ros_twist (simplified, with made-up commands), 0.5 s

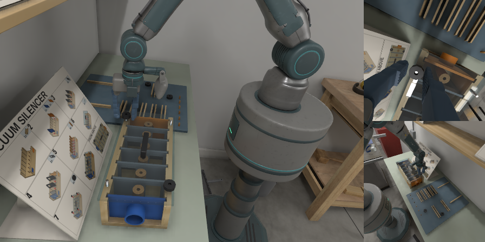R 546 153 128, 1 0 -100, -96 -26 -1, 38. Base. Camera 353 820 621, 2 -81 -58, -98 -12 14

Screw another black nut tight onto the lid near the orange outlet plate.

twist: {linear: {x: 0.025, y: -0.019, z: -0.001}, angular: {x: 0.00, y: 0.01, z: 2.00}}
gripper: {position: 0.038}
cmd_vel: {linear: {x: 0.000, y: 0.000}, angular: {z: 0.000}}
